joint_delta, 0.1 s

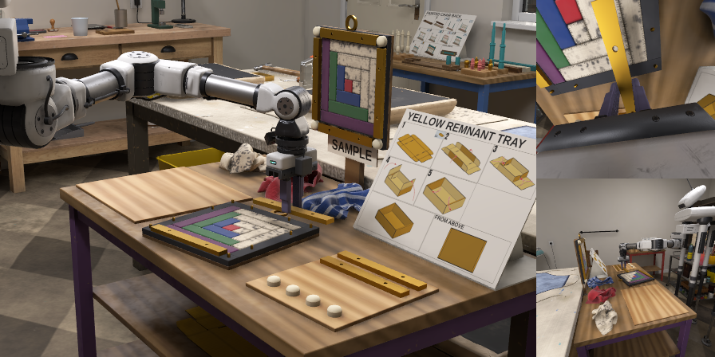R joints -53 96 96 94 85 83 19, 780 55 88, 1 -1 -100, 87 50 0, 23. Torso joints 639. Base. Camera 297 -1573 642, 25 93 -28, 97 -25 0

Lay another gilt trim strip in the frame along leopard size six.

R454494508497503495543477 B500500500
